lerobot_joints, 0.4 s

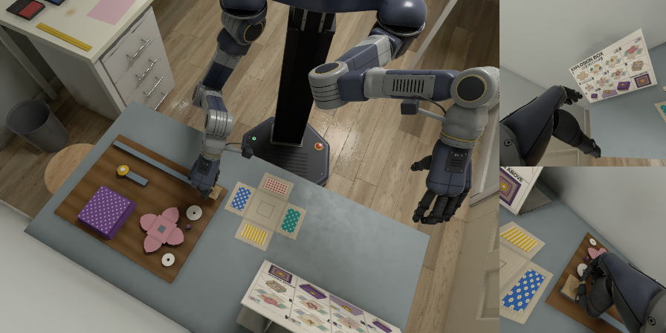R joints 49 31 -56 110 8 -93 32, 497 -257 78, 0 -1 -100, 95 -31 0, 0, tips 18 36 106, 19 54 108, 6 45 62, -10 42 56, -22 42 51. L joints -33 101 54 83 -68 -102 -43, 556 233 381, 0 0 -100, -100 0 0, 96, tips 15 12 123, 21 -106 124, 4 -106 125, -13 -107 122, -28 -104 102. Torso joints 547. Base. Camera 854 -92 1020, -43 -5 -90, -14 99 1
{"right_j1.pos": 49.1, "right_j2.pos": 31.1, "right_j3.pos": -56.1, "right_j4.pos": 109.6, "right_j5.pos": 8.2, "right_j6.pos": -93.4, "right_j7.pos": 31.9, "right_grip.pos": 0, "right_thumb_x.pos": 17.5, "right_thumb_y.pos": 35.6, "right_thumb_z.pos": 106.1, "right_index_x.pos": 18.9, "right_index_y.pos": 53.5, "right_index_z.pos": 108.0, "right_middle_x.pos": 6.4, "right_middle_y.pos": 45.5, "right_middle_z.pos": 62.4, "right_ring_x.pos": -10.0, "right_ring_y.pos": 42.3, "right_ring_z.pos": 55.9, "right_little_x.pos": -21.9, "right_little_y.pos": 42.1, "right_little_z.pos": 50.6, "left_j1.pos": -32.9, "left_j2.pos": 101.2, "left_j3.pos": 54.4, "left_j4.pos": 82.6, "left_j5.pos": -67.9, "left_j6.pos": -101.6, "left_j7.pos": -43.2, "left_grip.pos": 100, "left_thumb_x.pos": 15.1, "left_thumb_y.pos": 12.0, "left_thumb_z.pos": 123.1, "left_index_x.pos": 21.1, "left_index_y.pos": -105.7, "left_index_z.pos": 124.2, "left_middle_x.pos": 4.0, "left_middle_y.pos": -106.2, "left_middle_z.pos": 125.3, "left_ring_x.pos": -12.5, "left_ring_y.pos": -106.9, "left_ring_z.pos": 121.5, "left_little_x.pos": -28.1, "left_little_y.pos": -104.4, "left_little_z.pos": 102.2, "t1.pos": 546.5, "forward.pos": 0.0, "left.pos": 0.0, "turn_left.pos": 0.0}

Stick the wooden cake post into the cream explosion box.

{"right_j1.pos": 32.6, "right_j2.pos": 34.0, "right_j3.pos": -58.4, "right_j4.pos": 105.8, "right_j5.pos": 3.0, "right_j6.pos": -97.2, "right_j7.pos": 46.5, "right_grip.pos": 0, "right_thumb_x.pos": 19.0, "right_thumb_y.pos": 44.6, "right_thumb_z.pos": 101.9, "right_index_x.pos": 20.3, "right_index_y.pos": 45.2, "right_index_z.pos": 102.2, "right_middle_x.pos": 6.4, "right_middle_y.pos": 45.5, "right_middle_z.pos": 62.3, "right_ring_x.pos": -10.1, "right_ring_y.pos": 42.5, "right_ring_z.pos": 55.8, "right_little_x.pos": -21.6, "right_little_y.pos": 42.1, "right_little_z.pos": 50.5, "left_j1.pos": -32.9, "left_j2.pos": 101.3, "left_j3.pos": 54.4, "left_j4.pos": 82.6, "left_j5.pos": -67.9, "left_j6.pos": -101.6, "left_j7.pos": -43.2, "left_grip.pos": 100, "left_thumb_x.pos": 15.1, "left_thumb_y.pos": 12.0, "left_thumb_z.pos": 123.1, "left_index_x.pos": 21.1, "left_index_y.pos": -105.7, "left_index_z.pos": 124.2, "left_middle_x.pos": 4.0, "left_middle_y.pos": -106.2, "left_middle_z.pos": 125.3, "left_ring_x.pos": -12.5, "left_ring_y.pos": -106.9, "left_ring_z.pos": 121.5, "left_little_x.pos": -28.1, "left_little_y.pos": -104.4, "left_little_z.pos": 102.2, "t1.pos": 546.4, "forward.pos": 0.0, "left.pos": 0.0, "turn_left.pos": 0.0}
